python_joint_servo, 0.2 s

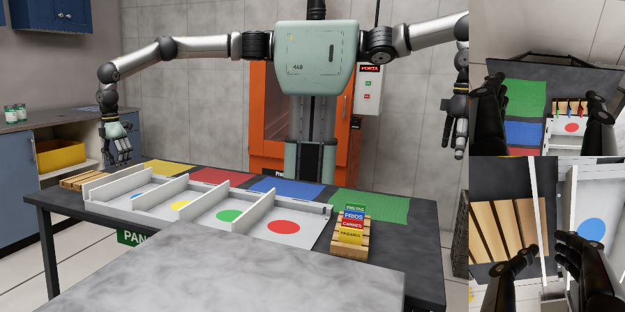R joints 91 79 -114 64 -69 15 -1, 408 -672 107, 1 9 -100, 21 97 9, 25, tips 0 -22 145, 23 20 147, 0 20 146, -23 19 146. L joints 126 66 -132 110 -77 11 -62, 466 407 239, 1 -1 -100, 98 -20 1, 126, tips 0 76 145, 23 -74 147, 0 -74 147, -23 -74 147. Torso joints 816. Base. Camera 1557 53 460, -94 -23 -25, -24 97 1
right.servo_j([1.586, 1.385, -1.992, 1.125, -1.207, 0.261, -0.022])
right.gripper.move(0.025)
right.move_thumb(0.000, -0.022, 0.145)
right.move_index(0.023, 0.020, 0.147)
right.move_middle(0.000, 0.020, 0.146)
right.move_ring(-0.023, 0.019, 0.146)
left.servo_j([2.207, 1.146, -2.307, 1.916, -1.340, 0.184, -1.078])
left.gripper.move(0.126)
left.move_thumb(0.000, 0.076, 0.145)
left.move_index(0.023, -0.074, 0.147)
left.move_middle(0.000, -0.074, 0.147)
left.move_ring(-0.023, -0.074, 0.147)
torso.move(0.816)
base.move(0.000, 0.000, 0.000)

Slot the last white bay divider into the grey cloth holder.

right.servo_j([1.520, 1.356, -2.004, 1.068, -1.141, 0.298, -0.032])
right.move_index(0.023, 0.021, 0.147)
right.move_ring(-0.023, 0.020, 0.146)
